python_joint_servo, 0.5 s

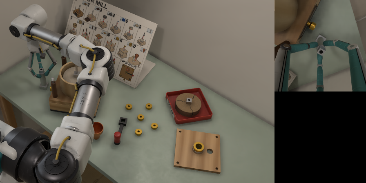R joints 102 -14 -96 75 96 -84 -24, 530 278 86, 0 0 -100, -39 92 0, 18, tips 0 -14 198, 15 7 199, -15 7 199. Torso joints 257. Camera -316 -581 1272, 61 29 -74, 50 -86 7
arm.servo_j([1.772, -0.252, -1.674, 1.307, 1.673, -1.470, -0.422])
arm.gripper.move(0.018)
arm.move_thumb(0.000, -0.014, 0.198)
arm.move_index(0.015, 0.007, 0.199)
arm.move_middle(-0.015, 0.007, 0.199)
torso.move(0.257)

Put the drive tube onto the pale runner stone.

arm.servo_j([1.791, -0.251, -1.656, 1.307, 1.687, -1.487, -0.423])
arm.gripper.move(0.002)
arm.move_thumb(0.000, -0.001, 0.194)
arm.move_index(-0.007, -0.003, 0.191)
arm.move_middle(0.006, -0.003, 0.191)
